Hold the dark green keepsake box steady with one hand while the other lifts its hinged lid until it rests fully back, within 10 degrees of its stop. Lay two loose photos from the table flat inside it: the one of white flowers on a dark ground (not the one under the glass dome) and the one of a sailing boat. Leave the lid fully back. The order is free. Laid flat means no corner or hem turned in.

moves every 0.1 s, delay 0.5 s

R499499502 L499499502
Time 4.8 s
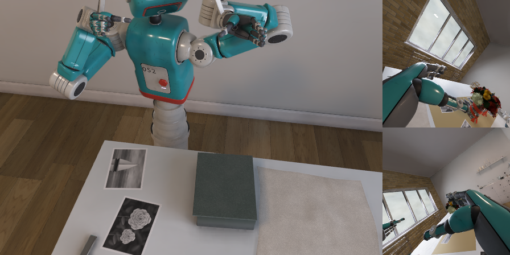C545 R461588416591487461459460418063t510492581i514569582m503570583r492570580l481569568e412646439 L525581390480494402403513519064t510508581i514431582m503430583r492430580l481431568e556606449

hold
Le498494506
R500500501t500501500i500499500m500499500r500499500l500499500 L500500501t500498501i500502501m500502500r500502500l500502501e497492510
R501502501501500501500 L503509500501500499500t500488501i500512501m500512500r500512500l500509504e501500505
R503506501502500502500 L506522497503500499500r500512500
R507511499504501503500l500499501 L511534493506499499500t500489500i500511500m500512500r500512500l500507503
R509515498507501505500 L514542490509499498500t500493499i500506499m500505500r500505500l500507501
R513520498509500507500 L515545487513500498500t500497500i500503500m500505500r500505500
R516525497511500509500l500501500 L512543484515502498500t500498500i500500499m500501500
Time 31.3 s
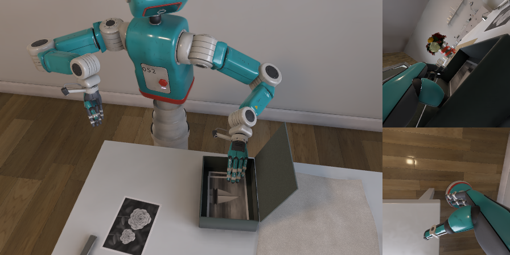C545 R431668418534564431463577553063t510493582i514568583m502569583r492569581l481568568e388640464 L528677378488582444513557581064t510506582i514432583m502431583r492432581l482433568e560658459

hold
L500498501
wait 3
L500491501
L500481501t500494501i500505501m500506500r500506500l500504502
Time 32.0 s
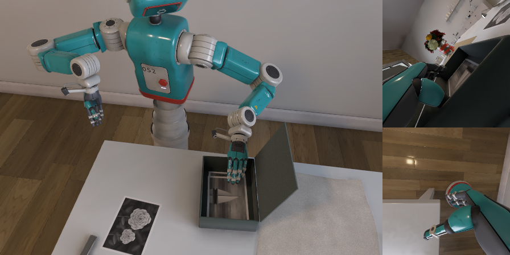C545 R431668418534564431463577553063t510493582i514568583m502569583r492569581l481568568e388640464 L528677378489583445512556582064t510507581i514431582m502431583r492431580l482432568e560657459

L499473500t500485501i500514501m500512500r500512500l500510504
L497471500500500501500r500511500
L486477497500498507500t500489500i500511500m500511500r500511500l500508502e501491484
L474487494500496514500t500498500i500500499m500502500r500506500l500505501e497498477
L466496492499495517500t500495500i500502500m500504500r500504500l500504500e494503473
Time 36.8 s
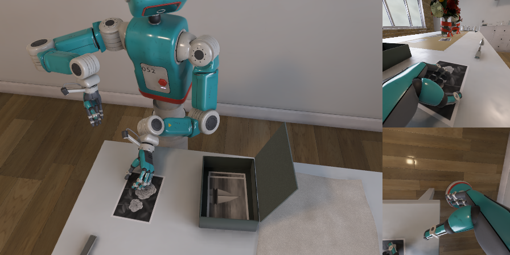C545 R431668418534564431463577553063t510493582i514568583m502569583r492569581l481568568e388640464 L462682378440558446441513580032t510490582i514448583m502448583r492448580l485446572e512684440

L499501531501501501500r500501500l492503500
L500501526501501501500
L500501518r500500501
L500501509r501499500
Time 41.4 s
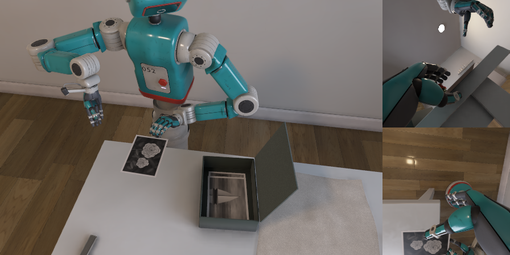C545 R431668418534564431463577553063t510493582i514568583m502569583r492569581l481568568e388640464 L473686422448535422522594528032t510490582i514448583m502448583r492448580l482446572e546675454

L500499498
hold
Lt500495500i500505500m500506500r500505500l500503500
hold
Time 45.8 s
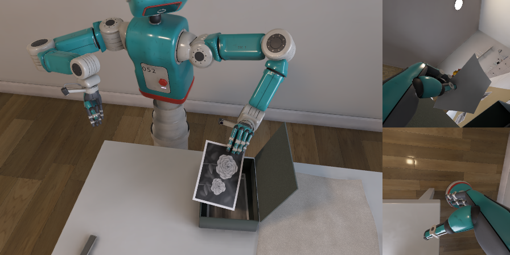C545 R431668418534564431463577553063t510493582i514568583m502569583r492569581l481568568e388639464 L526650377460534415504593535000t510474583i515467583m501469584r492472581l483470573e560619443

hold
hold
L500498502
L499498502
L499499502
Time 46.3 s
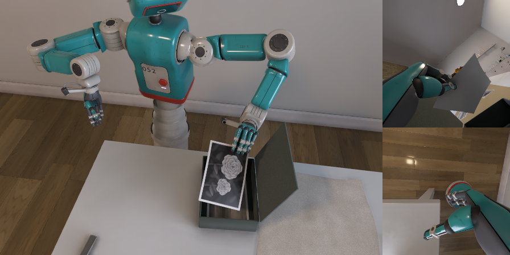C545 R431668418534564431463577553063t510493582i514568583m502569583r492569581l481568568e388640464 L528650377461534415501593537000t510474583i515467583m501469584r492472581l483470573e562622447

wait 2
L500499501500500499500
L500501502500500495500
L500503502499500490500
L500504502499500485500
L500505501499500482500
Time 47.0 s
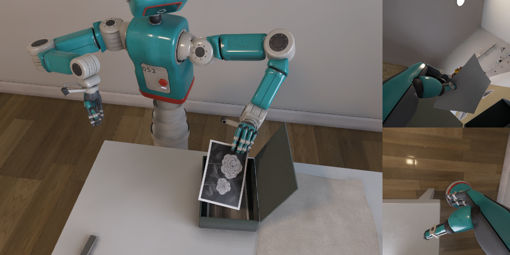C545 R431668418534564431463577553063t510493582i514568583m502569583r492569581l481568568e388640464 L528650377461534415501593536000t510474583i515467583m501469584r492472581l483470573e562622448

L499509501500500482500
L500514500501500485500
L500521498503500492500
L499526497505500497500
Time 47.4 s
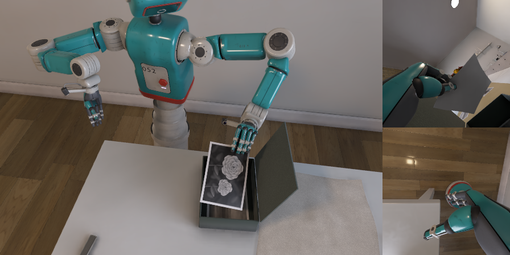C545 R431668418534564431463577553063t510493582i514568583m502569583r492569581l481568568e388640464 L528651377464537414511593536000t510474583i515467583m501469584r492472581l483470573e562621448

L499526498507500499500
L500523500509500499500l499499500
L499518503511498500500t500495499i499501500m501500499r499496500l499497501
L499516505513495501500t500498499i499498500m501497498r499492501l499496500
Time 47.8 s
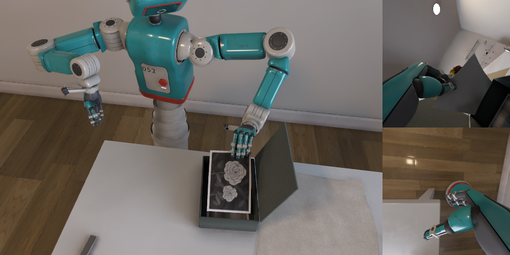C545 R431668418534564431463577553063t510493582i514568583m502569583r492569581l481568568e388640464 L529656377474545415532587537000t510474583i515467583m501469584r492472581l483470573e562620447

L499513505515493501500t500513499i500485500m500483500r500481500l499482500
L498511504516491501500t500528498i500470499m501469498r499473500l500473498
L498510502516489502500t500535497i499470499m501464498r501469499l499471496
L498509501516489502500t500524498i499478498m501477498l500482496
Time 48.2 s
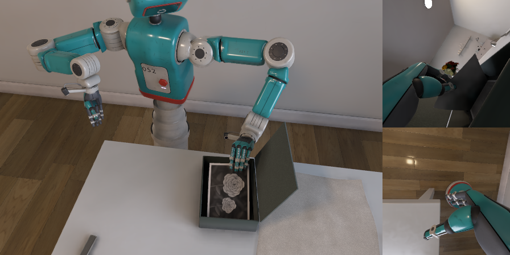C545 R431668418534564431463577553063t510493582i514568583m502569583r492569581l481568568e388640464 L528667376475555420533582546000t510474583i515467583m501469584r492472581l482469572e562626444

L498507501514491502500t500510499r501487499l501491496
L498505501511493501500m500499500l501494497
L499503501507496501500l501496498
Ll500499499
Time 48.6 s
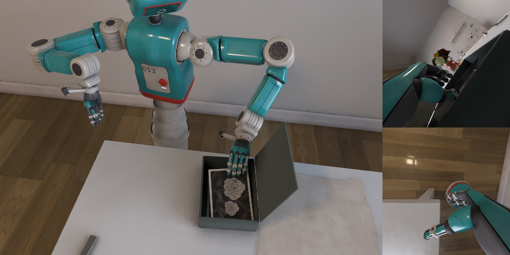C545 R431668418534564431463577553063t510493582i514568583m502569583r492569581l481568568e388640464 L528673377482571432525570567035t510491583i515446584m502447584r490449581l481448573e562625444

Ll500499500
hold
Ll500499500
L500494501
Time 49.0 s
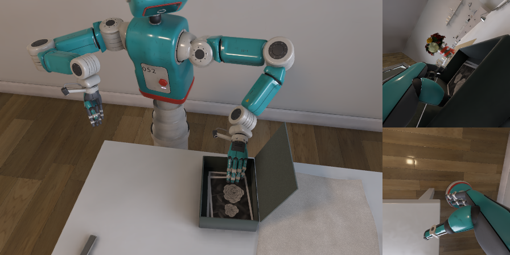C545 R431668418534564431463577553063t510493582i514568583m502569583r492569581l481568568e388640464 L527677377488582445514557581064t510507581i514432582m503431582r491431580l481433568e562625444

L500486501
L500477501
L500469500
L499461499497500500500
L498453499492500501500
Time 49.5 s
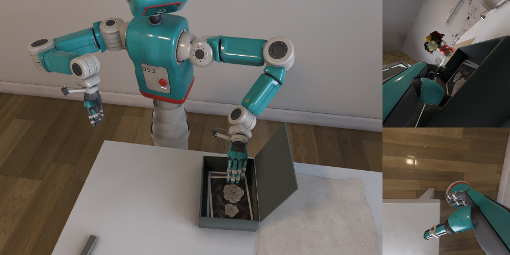C545 R431668418534564431463577553063t510493582i514568583m502569583r492569581l481568568e388640464 L527677377487583445514556582064t510507582i514431582m503431583r491431580l481431568e562625443

L498452498489499503500
L498459498488499503500
L498472499491500502500
L499487500495500501500
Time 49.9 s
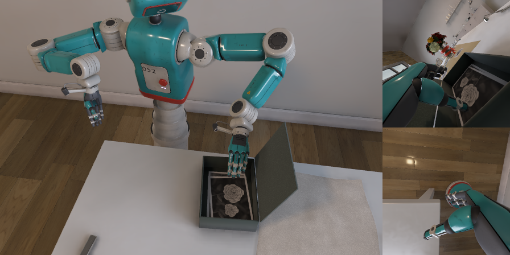C545 R431668418534564431463577553063t510493582i514568583m502569583r492569581l481568568e388640464 L528668377487583445514556582064t510507582i514431582m503431583r491431580l482432568e561619446

hold
hold
hold
hold
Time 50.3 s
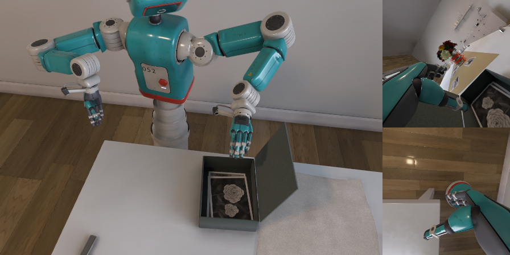C545 R431668418534564431463577553063t510493582i514568583m502569583r492569581l481568568e388640464 L527649376486574435511567574064t510507582i514431582m503431583r491431580l482432568e560612452

hold
hold
hold
hold
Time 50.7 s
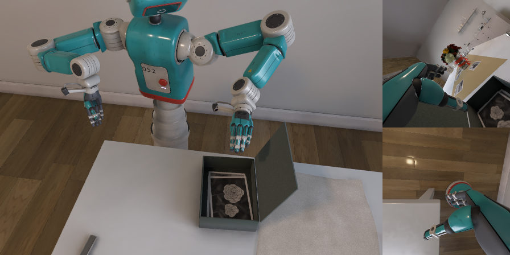C545 R431668418534564431463577553063t510493582i514568583m502569583r492569581l481568568e388640464 L526646375485571432511570571064t510507582i514431582m503431583r491431580l482432568e560612453

hold
hold
hold
hold
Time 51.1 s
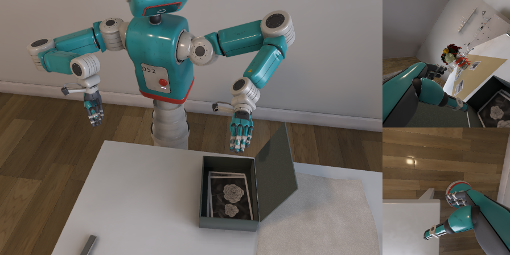C545 R431668418534564431463577553063t510493582i514568583m502569583r492569581l481568568e388640464 L526646375485571432511570571064t510507582i514431582m503431583r491431580l482432568e560612453

hold
hold
hold
hold
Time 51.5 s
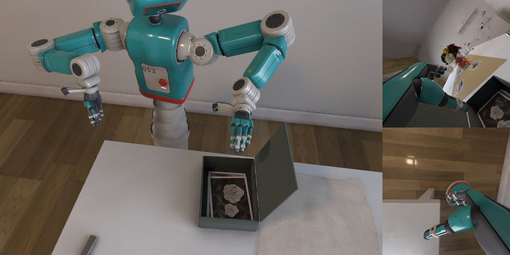C545 R431668418534564431463577553063t510493582i514568583m502569583r492569581l481568568e388640464 L526646375485571432511570571064t510507582i514431582m503431583r491431580l482432568e560612453

done
